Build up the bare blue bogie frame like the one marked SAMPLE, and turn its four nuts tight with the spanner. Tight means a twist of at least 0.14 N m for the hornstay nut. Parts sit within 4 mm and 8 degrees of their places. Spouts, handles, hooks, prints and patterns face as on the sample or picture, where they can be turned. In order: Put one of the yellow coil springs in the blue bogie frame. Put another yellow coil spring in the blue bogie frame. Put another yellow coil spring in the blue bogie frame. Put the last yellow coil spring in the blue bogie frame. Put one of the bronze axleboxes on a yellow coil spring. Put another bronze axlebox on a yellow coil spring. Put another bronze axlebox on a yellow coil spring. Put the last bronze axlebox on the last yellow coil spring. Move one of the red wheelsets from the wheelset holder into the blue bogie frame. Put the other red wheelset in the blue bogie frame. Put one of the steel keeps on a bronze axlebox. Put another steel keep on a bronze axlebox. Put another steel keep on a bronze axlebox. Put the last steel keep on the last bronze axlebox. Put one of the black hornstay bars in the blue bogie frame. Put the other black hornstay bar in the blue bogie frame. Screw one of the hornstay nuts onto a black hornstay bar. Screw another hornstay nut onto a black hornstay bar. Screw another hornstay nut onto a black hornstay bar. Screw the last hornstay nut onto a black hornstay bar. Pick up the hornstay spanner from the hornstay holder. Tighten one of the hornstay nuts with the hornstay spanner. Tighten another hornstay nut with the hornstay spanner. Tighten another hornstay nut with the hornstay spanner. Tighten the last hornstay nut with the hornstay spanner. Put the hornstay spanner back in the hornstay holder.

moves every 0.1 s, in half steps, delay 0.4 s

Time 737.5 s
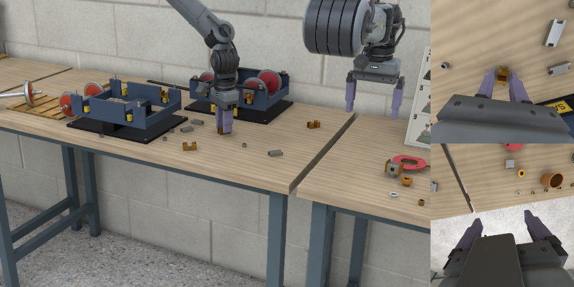C522 R591604551500600500588500452094e549537472 L508652646499600500454500589033e453529648

hold
hold
L500502500500500500496
hold
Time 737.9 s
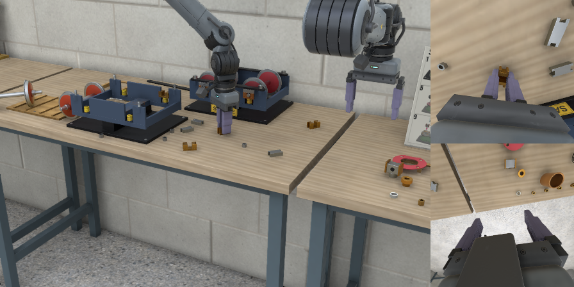C522 R591604551500600500588500452094e548537472 L508652646499600500454500589019e453530648

hold
L500488500
L498472501500502500500e488480512
L490442507502510499500e473460522
L480416514500520500500
L459410525498524501500
L444418536500526500500
L428432544500526500500
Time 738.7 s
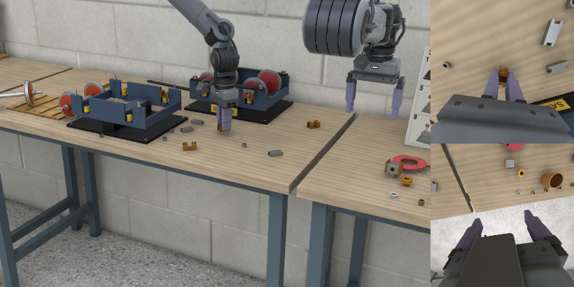C522 R591604551500600500588500452094e548537472 L507646647500600501457499590019e450525651

L420444551500526500500
L415456553499526498500
L411464555500526500500e440444487
L410472558500526500500
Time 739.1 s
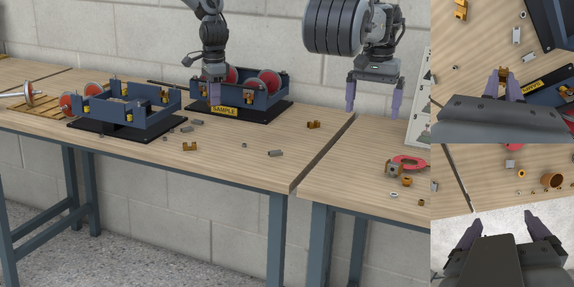C522 R591604551500600500588500452094e548537472 L495628654500600501476499597019e436512654

L411476559500526500500
L406480558500526500500
L407482559500526500500
L407486559501526502500
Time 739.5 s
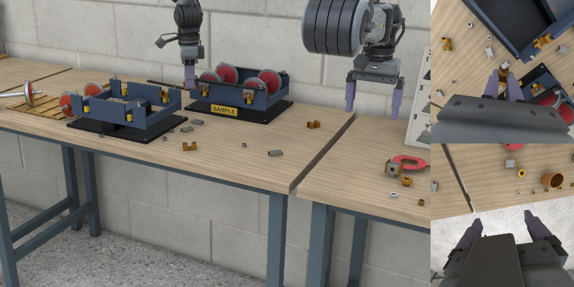C522 R591604551500600500588500452094e548537472 L476619667500600500495500600019e422500651

L408488559501526502500
L408492559500526500500
L407494559500526500500
L407500559502526499500
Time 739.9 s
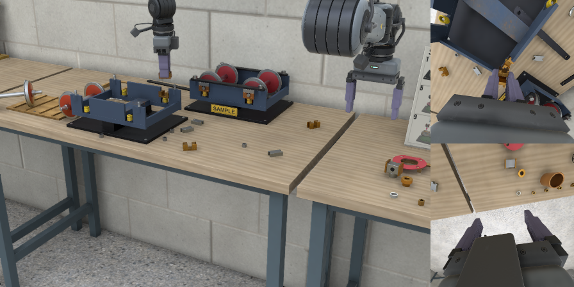C522 R591604551500600500588500452094e548537472 L456615680500600500515500599019e414494646

L410510558503526501500e512504512
L425528546501524502500
L447538537500520500500
L470536517500512500500
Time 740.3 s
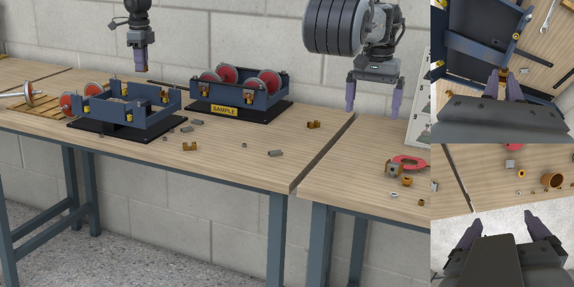C522 R591604551500600500588500452094e548537472 L435614693501600500534500594019e412492645

L491524504
L500514500
hold
L500502500
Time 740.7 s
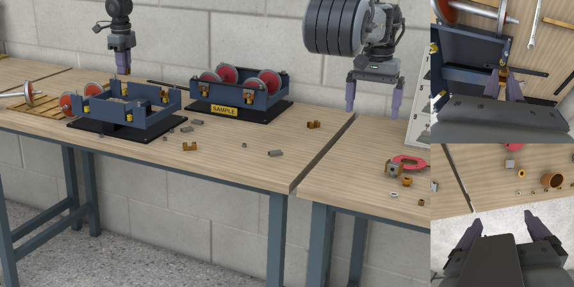C522 R591604551500600500588500452094e549537472 L423621701501600500548500588019e418497649

L500500500
hold
hold
L502504499
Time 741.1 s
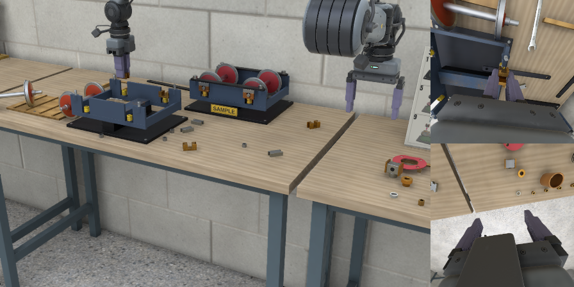C522 R591604551500600500588500452094e549537472 L423623701500600500548500588019e419499649

L502510499500502500500
L502520499
L500530500
L500534500
L500532500
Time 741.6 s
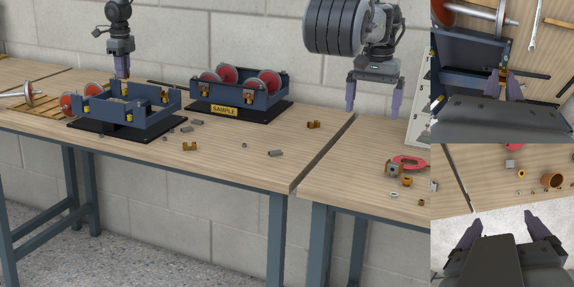C522 R591604551500600500588500452094e548537472 L423624701500600500548500588019e420500649

L500524500
L500518500
hold
hold
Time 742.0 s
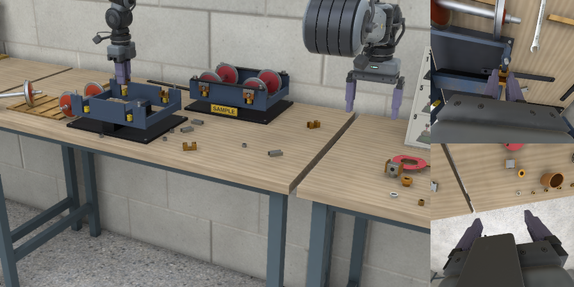C522 R591604551500600500588500452094e549537472 L423630701500600500549500587019e424505650

L500500500500500500505
hold
hold
hold
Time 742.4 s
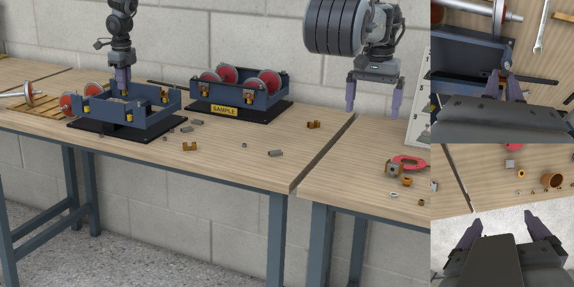C522 R591604551500600500588500452094e549537472 L423634701500600500549500587019e426507650

hold
hold
L500500500500500500510
L500500500500500500505
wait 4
L500494500
L500482500
L498466501
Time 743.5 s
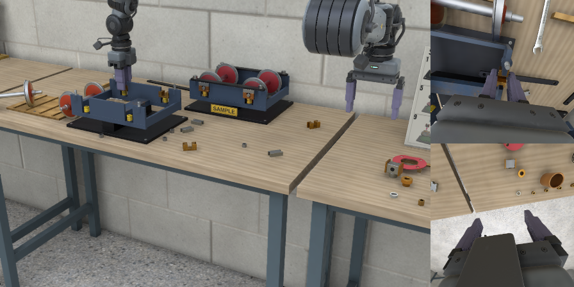C522 R591604551500600500588500452094e548537472 L423634701500600500549500587024e426507650

L498450501
L513446496500494500509
L537454489500488500500
L564468480500482500500
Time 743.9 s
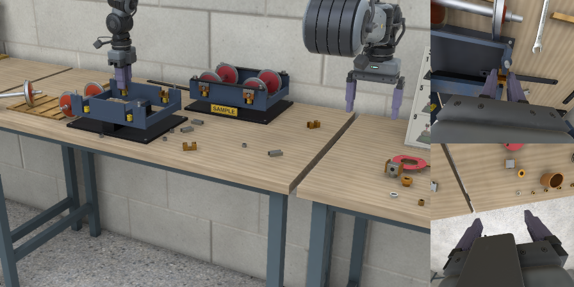C522 R591604551500600500588500452094e548537472 L423631701500600500549500587024e423504650

L584476472497476499500e494482501
L596482468497472499500e503488505
L598486467500472500500e509496509
L597488466500472500500
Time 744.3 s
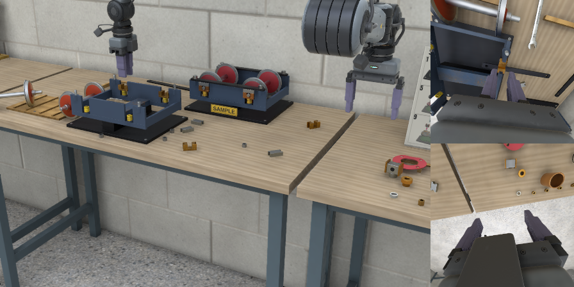C522 R591604551500600500588500452094e548537472 L428620699500600501543499590028e416496648

L599490467500472500500
L599492467500472500500
L599492467499472498500
L598494467497472499500
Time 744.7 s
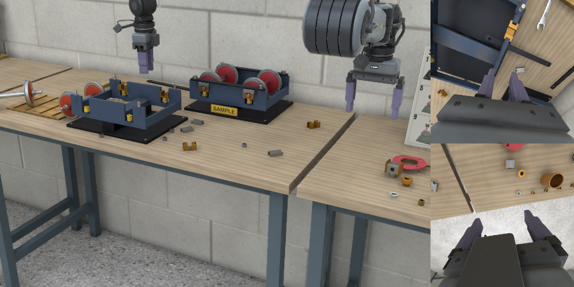C522 R591604551500600500588500452094e549537472 L449617692500600500524500597033e418495649

L598494467498474501500
L599494467500474500500e550518524
L599494467500472500500e554518524
L598494467500472500500e560524522
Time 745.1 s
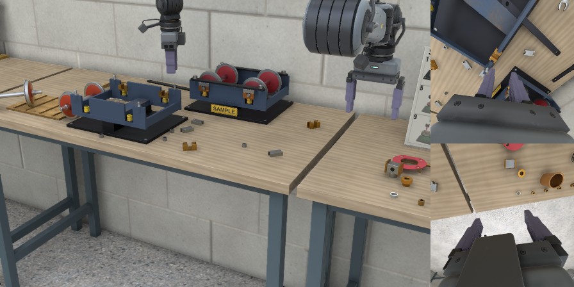C522 R591604551500600500588500452094e549537472 L471615684500600500502500600033e424498653

L599496467500472500500e563524520
L599498467500472500500
L599496469500472500500
L598498467500472500500
